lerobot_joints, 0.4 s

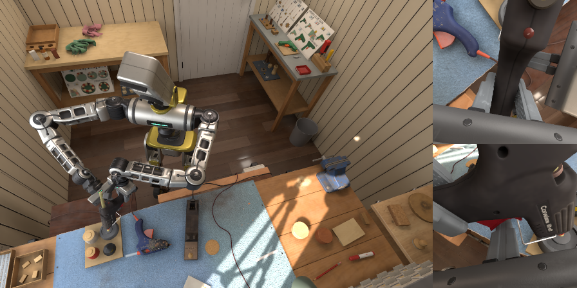R joints 96 65 -121 117 -49 11 -54, 451 -130 1008, 40 77 -50, 89 -47 0, 0. L joints 86 -1 -79 89 73 -95 61, 416 -104 1060, 22 -10 -97, -45 -89 -1, 28. Torso joints 471. Base. Camera 725 261 2030, -56 1 -83, -11 99 9
{"right_j1.pos": 96.3, "right_j2.pos": 65.3, "right_j3.pos": -120.5, "right_j4.pos": 116.6, "right_j5.pos": -49.4, "right_j6.pos": 11.0, "right_j7.pos": -54.4, "right_grip.pos": 0, "left_j1.pos": 85.8, "left_j2.pos": -0.7, "left_j3.pos": -78.5, "left_j4.pos": 89.5, "left_j5.pos": 73.0, "left_j6.pos": -95.2, "left_j7.pos": 60.9, "left_grip.pos": 26, "t1.pos": 470.8, "forward.pos": 0.0, "left.pos": 0.0, "turn_left.pos": 0.0}

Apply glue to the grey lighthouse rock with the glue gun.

{"right_j1.pos": 97.9, "right_j2.pos": 65.3, "right_j3.pos": -121.8, "right_j4.pos": 117.8, "right_j5.pos": -50.1, "right_j6.pos": 10.6, "right_j7.pos": -53.1, "right_grip.pos": 0, "left_j1.pos": 85.6, "left_j2.pos": -0.5, "left_j3.pos": -78.5, "left_j4.pos": 89.9, "left_j5.pos": 72.3, "left_j6.pos": -94.3, "left_j7.pos": 61.1, "left_grip.pos": 0, "t1.pos": 470.9, "forward.pos": 0.0, "left.pos": 0.0, "turn_left.pos": 0.0}
